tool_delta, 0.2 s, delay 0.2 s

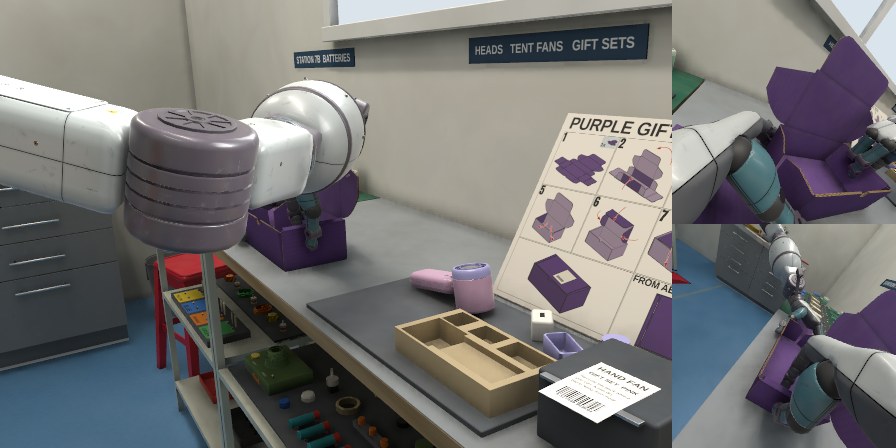R -71 314 1084, 0 100 0, -43 0 90, 9, tips 22 35 152, 24 75 153, 8 54 87. L -150 341 1266, 40 47 -79, -90 5 -42, 119, tips 21 14 150, 29 -136 149, 6 -130 154. Base. Camera 368, -1 26 97, 100 6 0

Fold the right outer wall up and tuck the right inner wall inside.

R500500506508500500491t501516497i500490498m500501498 L500500501500500500495t501501500i500502501m501502501 B500500500
